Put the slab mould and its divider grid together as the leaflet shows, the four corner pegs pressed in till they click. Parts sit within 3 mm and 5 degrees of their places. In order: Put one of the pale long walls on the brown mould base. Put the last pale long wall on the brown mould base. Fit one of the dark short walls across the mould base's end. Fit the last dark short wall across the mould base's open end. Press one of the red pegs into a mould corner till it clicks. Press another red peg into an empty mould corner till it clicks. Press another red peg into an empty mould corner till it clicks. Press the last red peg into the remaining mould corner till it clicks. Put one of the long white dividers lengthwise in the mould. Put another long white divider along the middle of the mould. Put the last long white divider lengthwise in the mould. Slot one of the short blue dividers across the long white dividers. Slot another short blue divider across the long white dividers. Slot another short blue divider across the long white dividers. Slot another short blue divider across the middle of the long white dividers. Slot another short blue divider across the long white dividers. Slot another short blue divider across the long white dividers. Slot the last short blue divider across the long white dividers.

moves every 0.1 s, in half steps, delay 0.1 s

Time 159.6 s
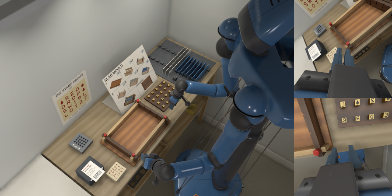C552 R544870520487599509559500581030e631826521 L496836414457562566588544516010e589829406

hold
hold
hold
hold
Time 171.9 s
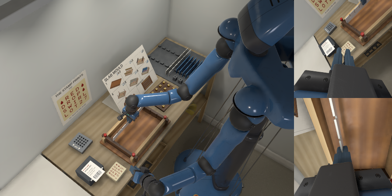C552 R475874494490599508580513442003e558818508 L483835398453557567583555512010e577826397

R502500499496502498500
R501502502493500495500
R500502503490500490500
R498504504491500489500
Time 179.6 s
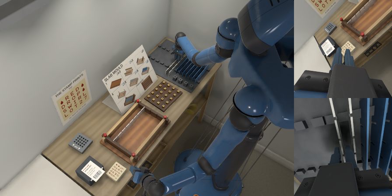C552 R564888646500600500580500441016e587812572 L483835398453557567583555512010e577826397

hold
hold
R500500500500500500484
hold
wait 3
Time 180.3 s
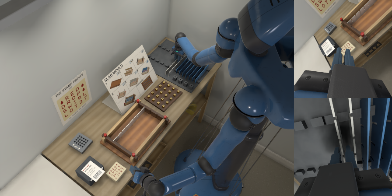C552 R564888646500600500581500441004e587812572 L483835398453557567583555512010e577826397

hold
R500496500
R500478500
R502456499
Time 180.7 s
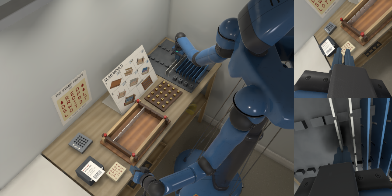C552 R564888646500600500581500441003e587812572 L483835398453557567583555512010e577826397

R500430497
R496416488
R483432463500500500500
R470460434
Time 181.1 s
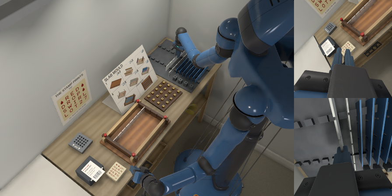C552 R563872645500600501580501441003e587815567 L483835398453557567583555512010e577826397

R460484414501500502500
R454494404
R453500399
R454500401501498502500
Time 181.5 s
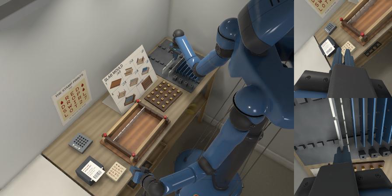C552 R553868626499600502580502441003e588823551 L483835398453557567583555512010e577826397

R455500403
R455500403500500503500
R455500403
R455500403
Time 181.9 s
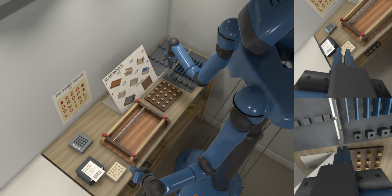C552 R544868607498600503581504441003e589827540 L483835398453557567583555512010e577826397

R454498401501500502500
R454498401
R455500403500500503500
R454500404500500503500
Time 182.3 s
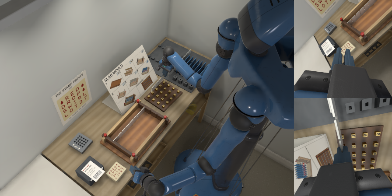C552 R533868583497600505581505441003e593829528 L483835398453557567583555512010e577826397

R454498404
R454498401500500503500
R452500402
R452500402501500502500
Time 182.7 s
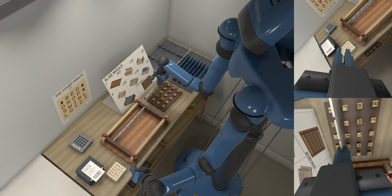C552 R522867561496600505580507441003e594830524 L483835398453557567583555512010e577826397

R452498402
R454498404500500503500
R454500404500500503500
R454500401500498503500
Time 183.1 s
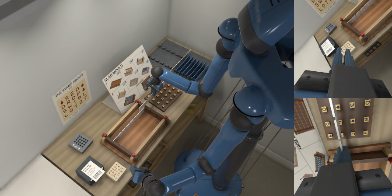C552 R512867540495600507580508441003e590829521 L483835398453557567583555512010e577826397

R454498401500498503500
R452498402501500502500
R452498402501500502500
R452498402
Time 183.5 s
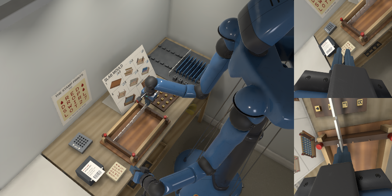C552 R503867521494599508580510441003e584828519 L483835398453557567583555512010e577826397

R454498401500500503500
R455498403
R457498411500500503500
R464502423
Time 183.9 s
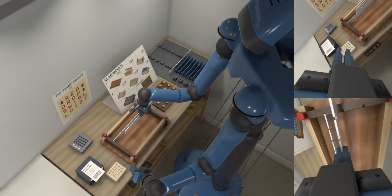C552 R491867497492599509580512441003e570824510 L483835398453557567583555512010e577826397

R476512448
R485518471
R494514489
R499506498501500502500
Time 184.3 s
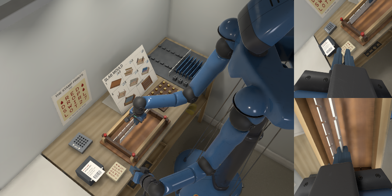C552 R486870487492599509580512441003e566821507 L483835398453557567583555512010e577826397

hold
hold
hold
R502504499
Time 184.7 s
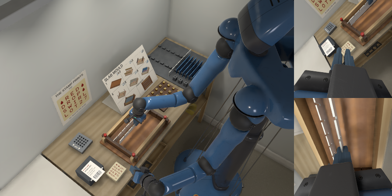C552 R486870487491599510580513441003e566822507 L483835398453557567583555512010e577826397

R502508499
R502508499
R500506500
R500504500500498500500
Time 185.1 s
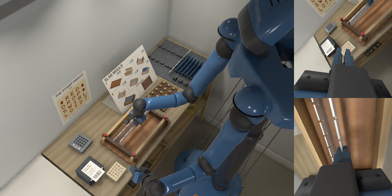C552 R486872487491599510580513441003e567822507 L483835398453557567583555512010e577826397

R502502499
R503502497
R502502499500498500500
R500502497
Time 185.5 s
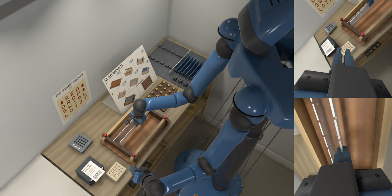C552 R486873487491599510581513442003e567822507 L483835398453557567583555512010e577826397

R497502497
R499502498497500500500
hold
R502500499
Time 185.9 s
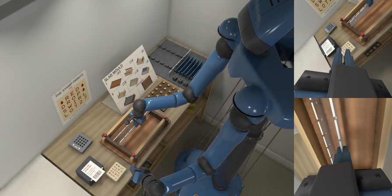C552 R486873486491599508580512442003e567822507 L483835398453557567583555512010e577826397

R502500499498502501500
R503502500497502500500
R503500500497500497500
R500502500495500494500
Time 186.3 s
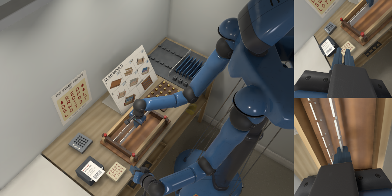C552 R486874486491599507580511441003e567822507 L483835398453557567583555512010e577826397

R498502501491500492500
R500504503491500489500
R500502503492500491500
R498500501495500494500
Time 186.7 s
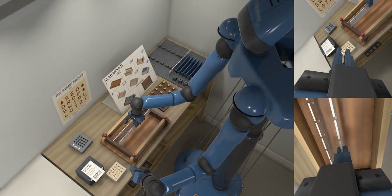C552 R486875487499600501580501441003e563820508 L483835398453557567583555512010e577826397

hold
hold
hold
R500512500
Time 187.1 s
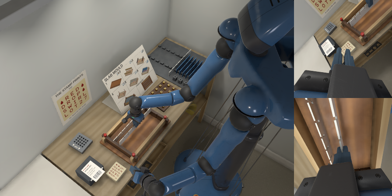C552 R486874487500600500580500441003e563820508 L483835398453557567583555512010e577826397

R500526500
R500532500
R502532499
R502528499
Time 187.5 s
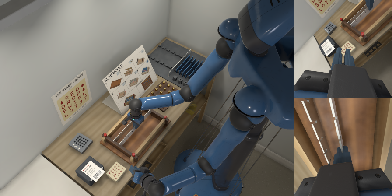C552 R486881487500600500580500441003e563820508 L483835398453557567583555512010e577826397

R502522499
R502514499
R502508499
hold
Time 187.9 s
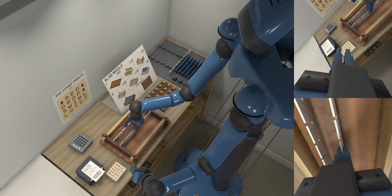C552 R486885487500600500580500441003e562820508 L483835398453557567583555512010e577826397

hold
R503500500500500500513
hold
hold
R500500500
